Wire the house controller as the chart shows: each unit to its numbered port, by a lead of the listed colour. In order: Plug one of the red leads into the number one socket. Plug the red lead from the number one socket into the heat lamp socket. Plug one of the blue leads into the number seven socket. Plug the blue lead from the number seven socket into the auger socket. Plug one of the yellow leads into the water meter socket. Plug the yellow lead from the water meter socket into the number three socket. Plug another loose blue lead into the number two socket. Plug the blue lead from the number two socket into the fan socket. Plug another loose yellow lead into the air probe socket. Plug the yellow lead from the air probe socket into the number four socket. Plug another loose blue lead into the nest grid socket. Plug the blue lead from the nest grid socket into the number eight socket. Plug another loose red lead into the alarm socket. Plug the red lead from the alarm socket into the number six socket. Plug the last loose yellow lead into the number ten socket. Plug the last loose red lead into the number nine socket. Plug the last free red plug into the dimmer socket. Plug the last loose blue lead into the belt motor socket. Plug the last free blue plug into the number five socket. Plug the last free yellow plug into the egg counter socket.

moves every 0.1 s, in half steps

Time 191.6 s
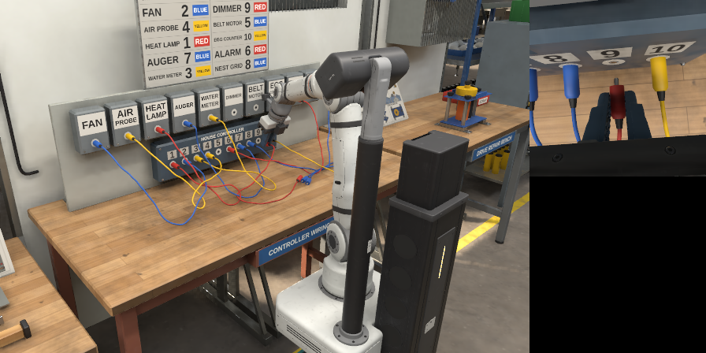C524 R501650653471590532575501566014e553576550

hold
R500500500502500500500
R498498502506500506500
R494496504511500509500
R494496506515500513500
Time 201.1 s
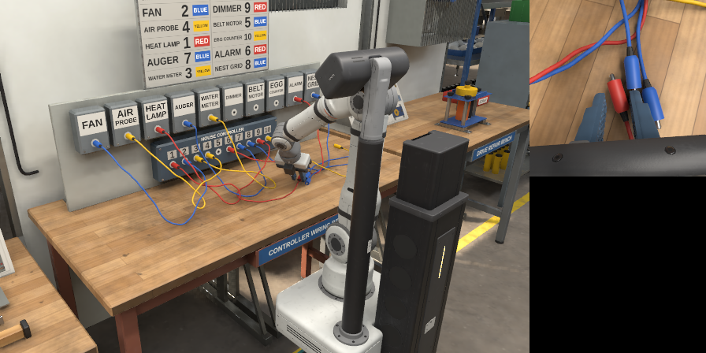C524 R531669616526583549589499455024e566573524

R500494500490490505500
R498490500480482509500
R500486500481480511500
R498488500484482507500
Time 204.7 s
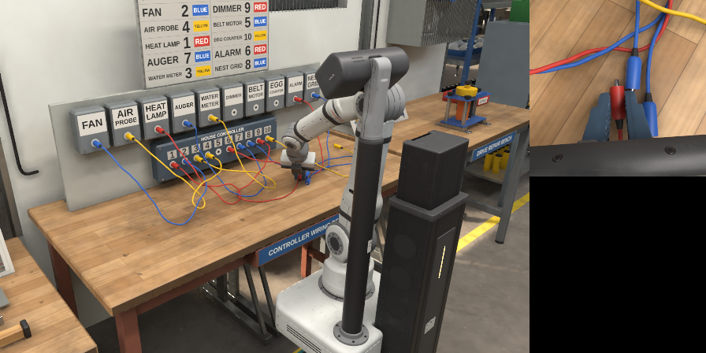C524 R532668618513583554597500477014e569574518

hold
hold
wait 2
R497482484490500501500
R492462468478500503500
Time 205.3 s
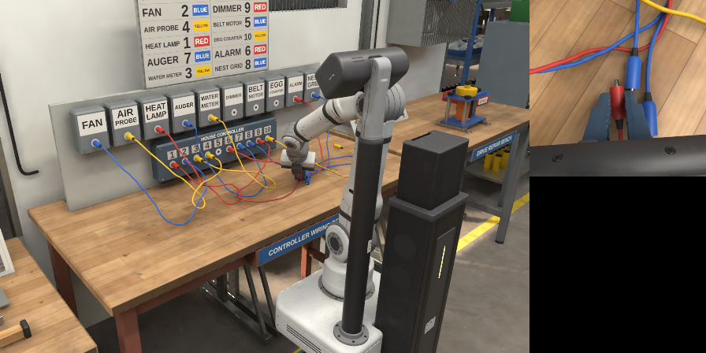C524 R532668617513584552597499477014e569574517

R487440453472500508500
R487436447472498508500
R490450457476492505500
R493470474482486503500
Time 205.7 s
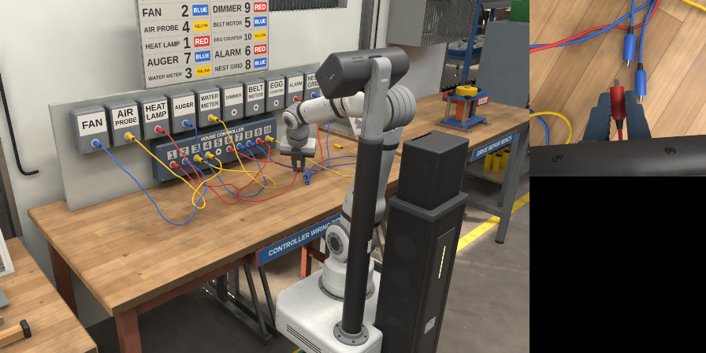C524 R530656607508593537598500479014e573575511

R495482488484484501500
R497482488486482501500
R497484490486482501500
R496486492486482501500
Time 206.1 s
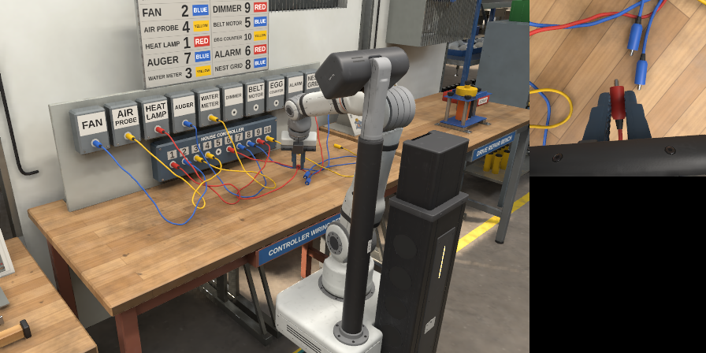C524 R529653605504596528600499491014e572576510

R496488494486482501500
R494486494486480501500
R484478499488474501500
R468466510492468500500
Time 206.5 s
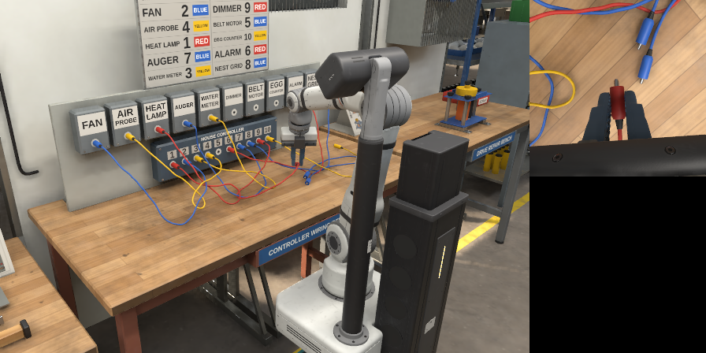C524 R527649604500598519600499506014e570575512

R453458523498466500500
R442454531506464500500
R432450542510466501500
R425448548510468503500
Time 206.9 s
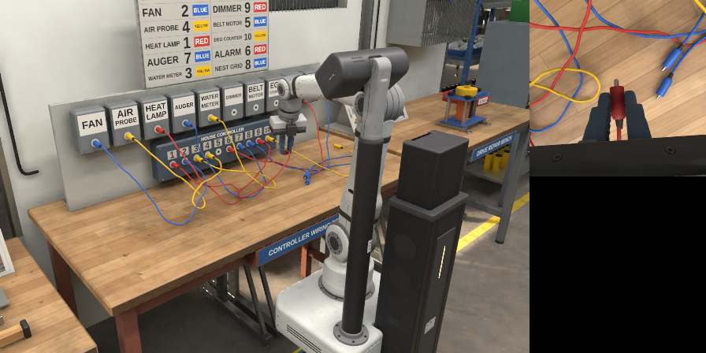C524 R516640610495598520595499530014e568574519

R421446552508470506500
R419446551508470506500
R421444550510470505500
R423446552510470507500
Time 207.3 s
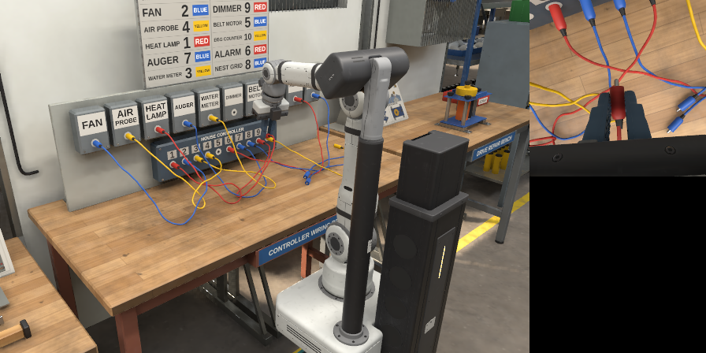C524 R500629620488596524587499549014e561573530

R431452548513470509500
R438460541517470513500
R444466537521478517500
R450470539523490519500
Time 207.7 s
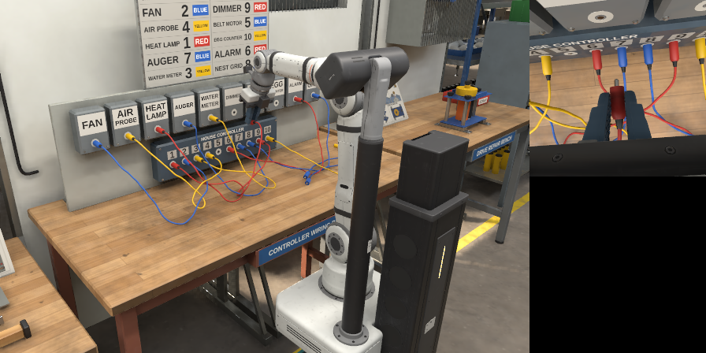C524 R487621629475592530576500565014e556574536

R458480536523498521500
R467488528521500519500
R483494515515500511500
hold
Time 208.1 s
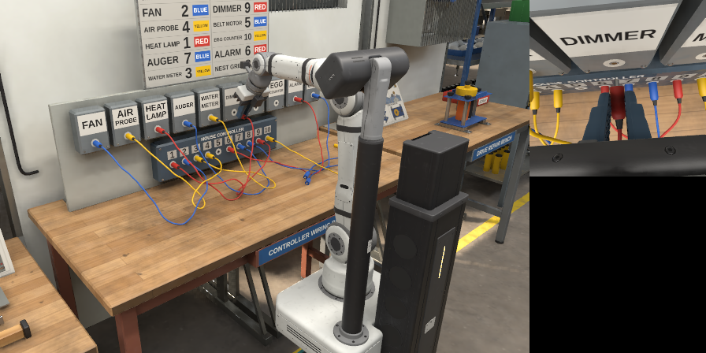C524 R480618635464584542575499566014e556574536

hold
hold
hold
R500500502
R496498504
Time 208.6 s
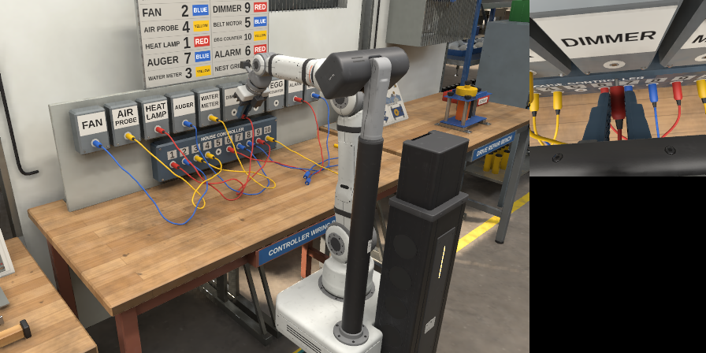C524 R480618635464583542575499566014e557574536

R494496506
R492494506
R494496508
R492498508
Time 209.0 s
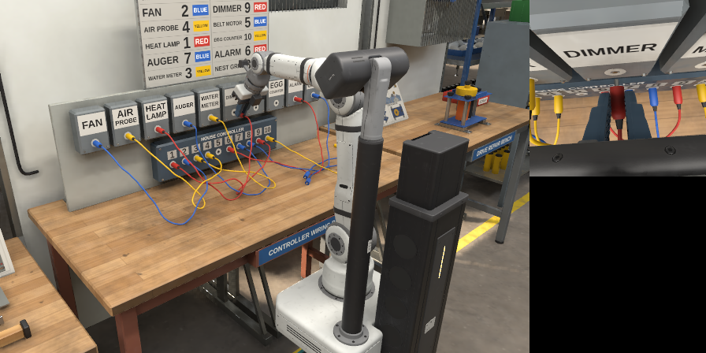C524 R479617637464583542575499566014e555574537

R493498510
R490498509
R492500508
R493500510500500502500
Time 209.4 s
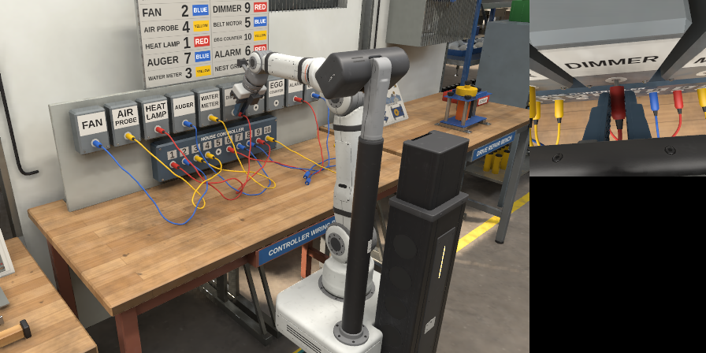C524 R477617638464583542575499566014e554574539

R491500513
R491500513
R491500513
R489502515
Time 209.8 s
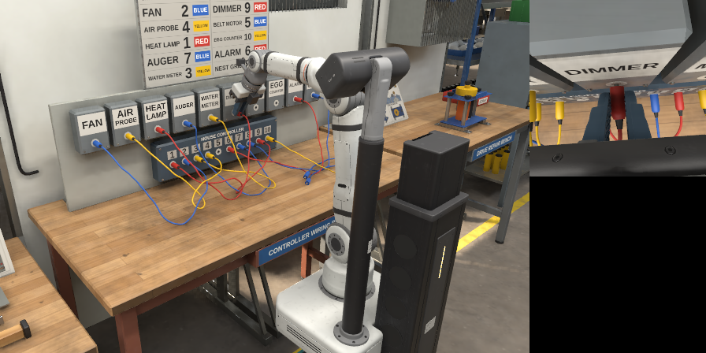C524 R476617639464584541575500566014e553574541

R489502515
hold
hold
R498500504
R502500500
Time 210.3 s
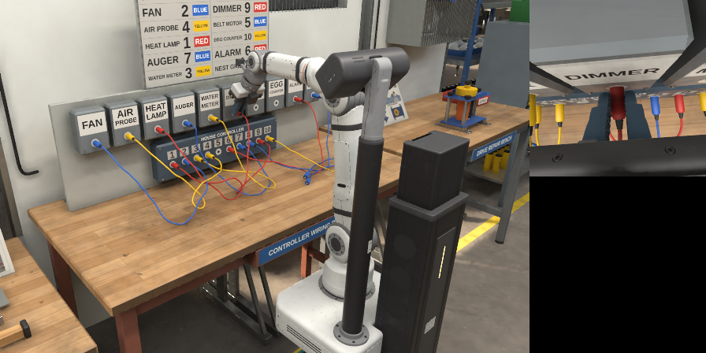C524 R476617640464584541575500566014e552574541

hold
R502500498
hold
hold
R502500500500500498516
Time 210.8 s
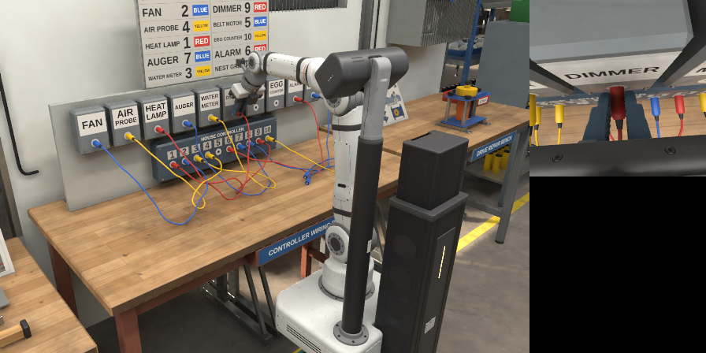C524 R476617640463583542575500566014e553574540

hold
hold
hold
hold
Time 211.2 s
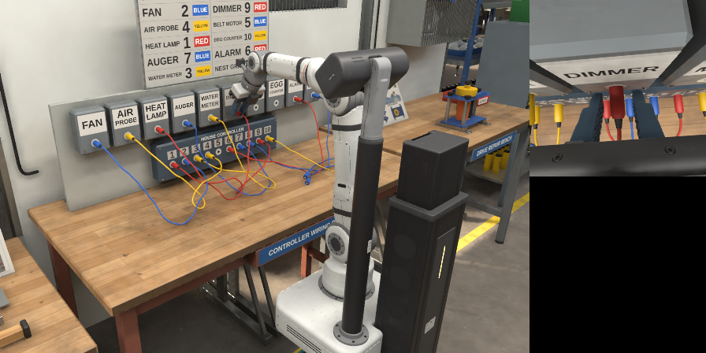C524 R476617640464583542575499566030e553574541

hold
R510492491
R523476481498500500500
R542470472498496500496
R557484475498492500500
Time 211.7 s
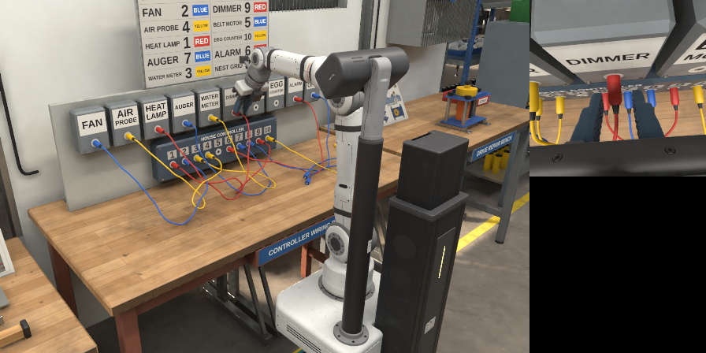C524 R480613636464584541575500567029e556574537

R557502481498484500500
R541508490500474498500
R528508494500464496500
R524512497500462496500
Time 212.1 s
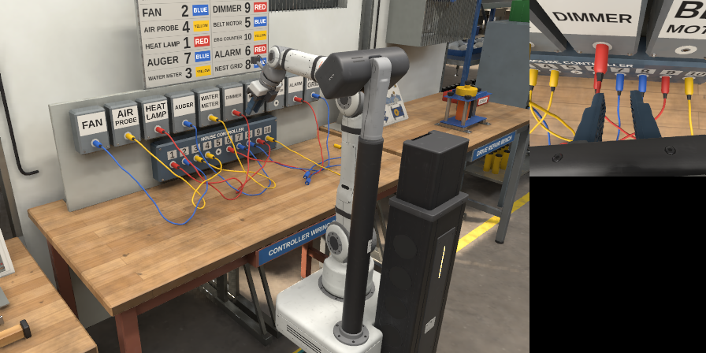C524 R489614634458584534562499578026e559573533

R528514498500462496500
R532518496500462496500
R538522498500460496500
R542526498500460496500
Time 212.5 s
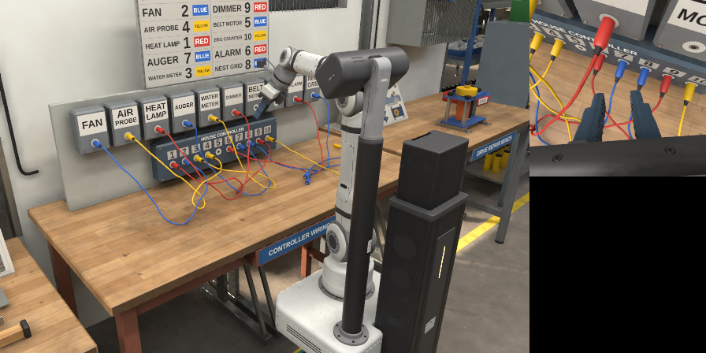C524 R496618633452585522539499592026e559573535

R544528498500462496500
R544528498500462496500
R544528498500462498500
R544528498502462498500
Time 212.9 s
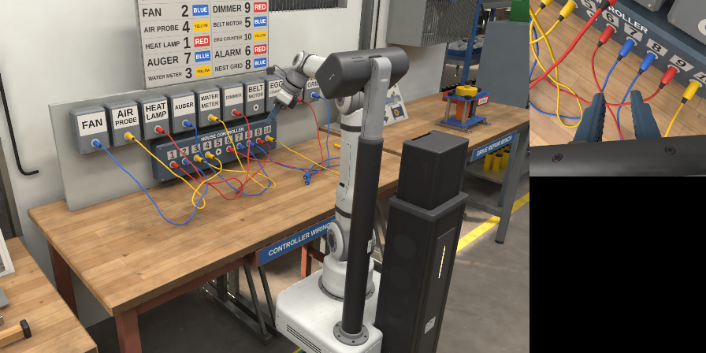C524 R504623632449586508513498599026e559574538

R544528496502462496500
R544528496500460496500
R544530498500460496500
R546528499500462496500
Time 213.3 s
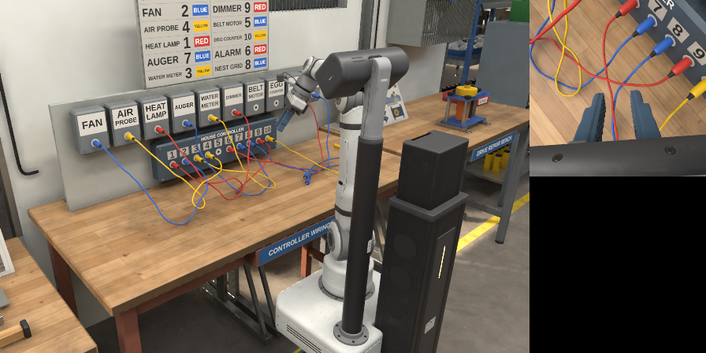C524 R513629632450587495485498599026e559574543

R546528497500462496500
R544528498500462496500
R544530496500462496500
R544528496500462496500
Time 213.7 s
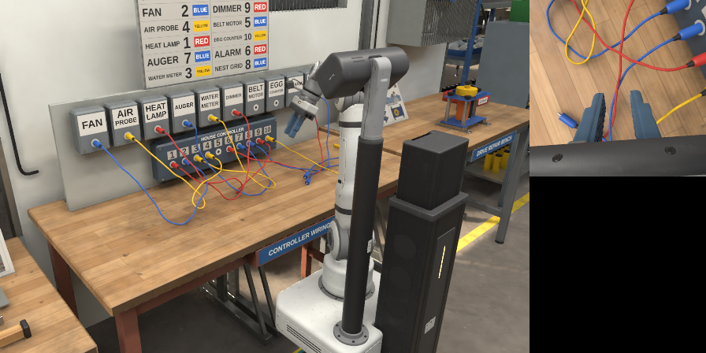C524 R522634631455588482460498592026e559575549

R544528498500462496500
R540524498500462496500
R536522498500460496500
R532520498500460496500
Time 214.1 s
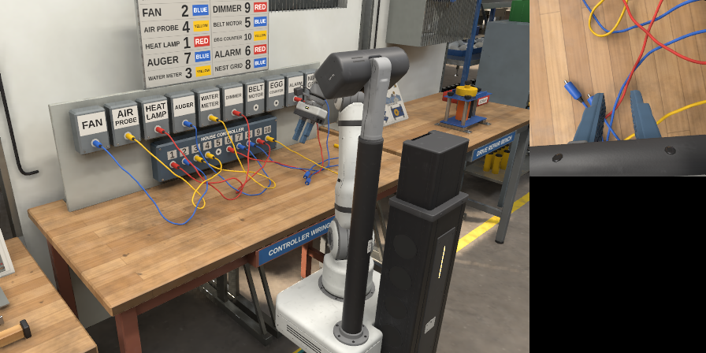C524 R531639631464589471437499577026e560577555

R526518499500462496500
R522516499502462496500
R524518499502466496500
R530524498500474498500
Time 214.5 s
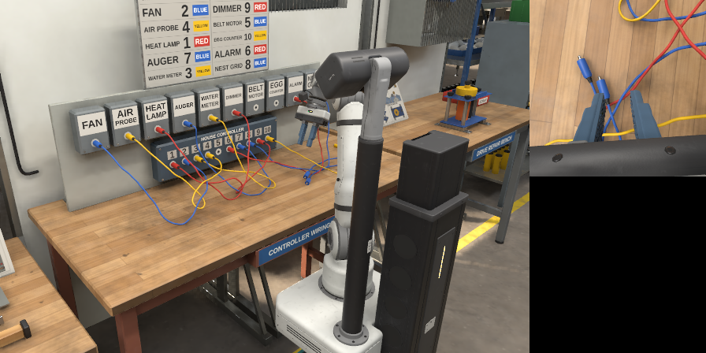C524 R536643630474589463419500558026e559578560

R534530498500484498500
R532538500
R522532501
R510518501
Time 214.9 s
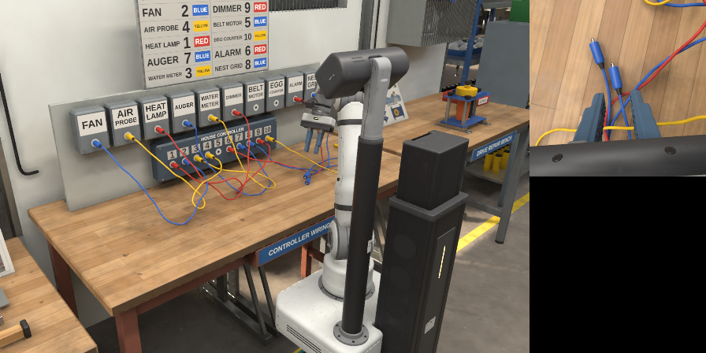C524 R542650630478590462415501552026e560579562

R502504502500500500500
hold
R500498500
hold
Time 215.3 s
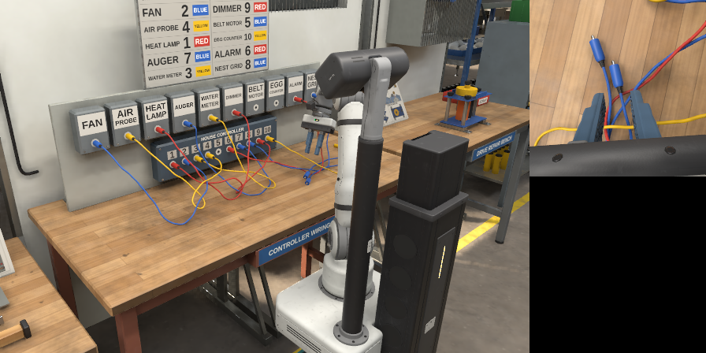C524 R542650630478589461415501552026e560579562

hold
hold
R500498500
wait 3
R493516490500498500497
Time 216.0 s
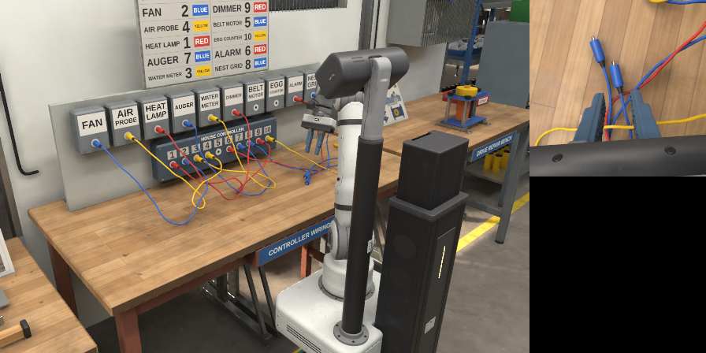C524 R542650630478590462415501552026e560579562

R489532483
R485546477
R487550477
R487546479
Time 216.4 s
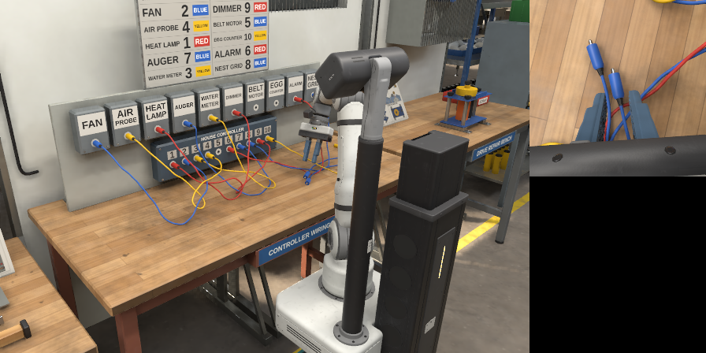C524 R539658626478590461414501551023e559578560

R491538482
R491532486
R493528488
R493524490
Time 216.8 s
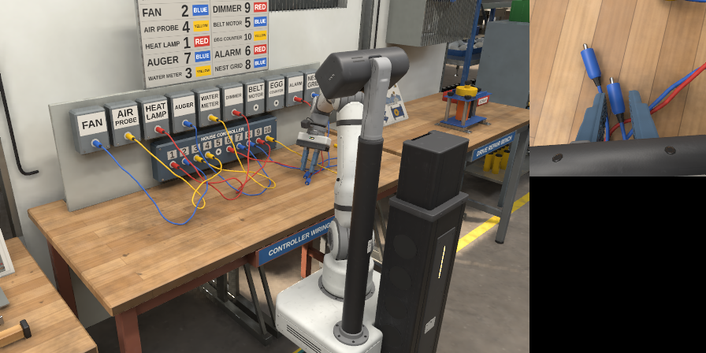C524 R537665623478589461414501551023e559578560

R496518492
R498510496
R500504498
hold
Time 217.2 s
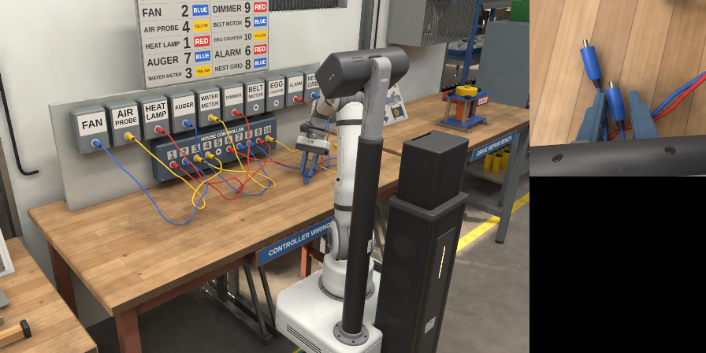C524 R537668622478590461414501551023e559578560

hold
hold
hold
R500500500500500500477
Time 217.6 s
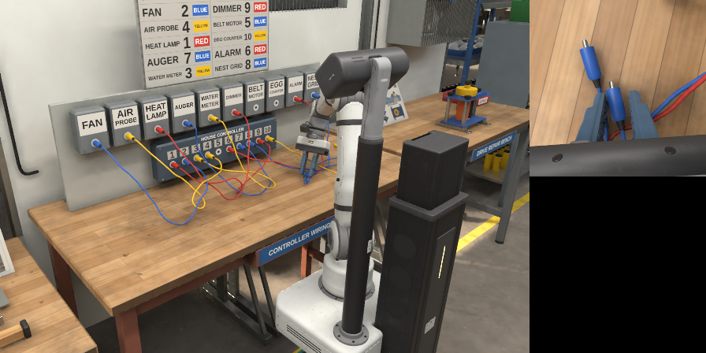C524 R537668622478590461414501551023e559578560

hold
hold
hold
hold
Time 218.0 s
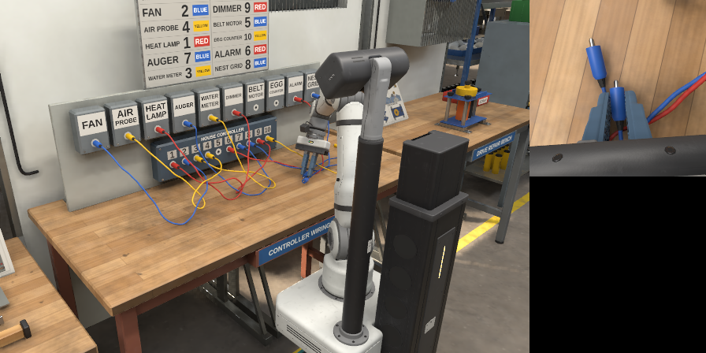C524 R537668622478590461414501551014e559578560

hold
hold
hold
hold
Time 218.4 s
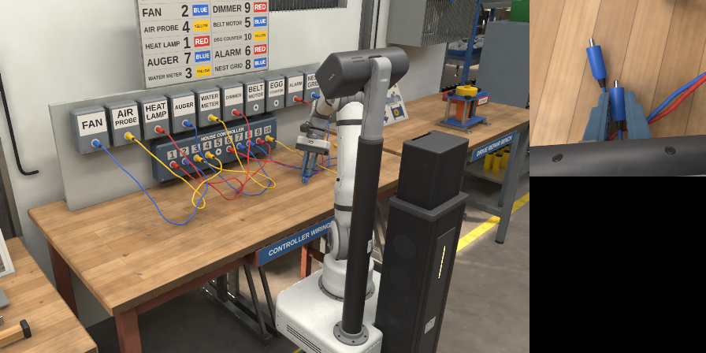C524 R537668622478590461414501551014e559578560

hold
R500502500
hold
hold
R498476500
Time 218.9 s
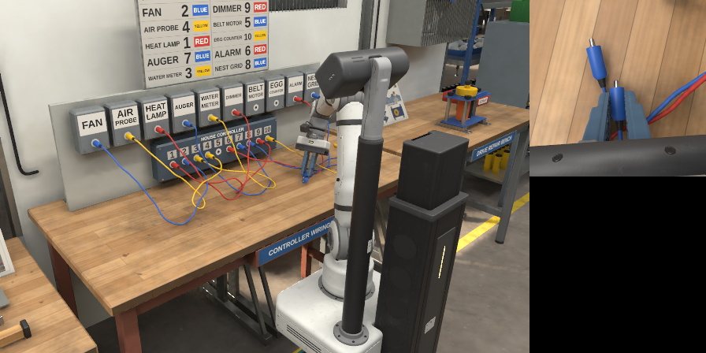C524 R537668622478589461414501551014e559578560

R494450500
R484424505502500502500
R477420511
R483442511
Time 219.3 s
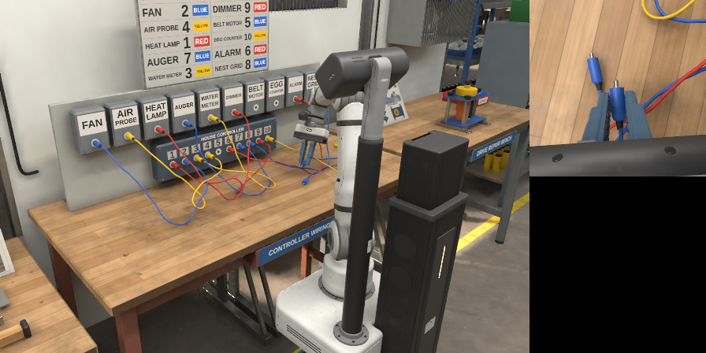C524 R534655623477590462414500551015e558577557

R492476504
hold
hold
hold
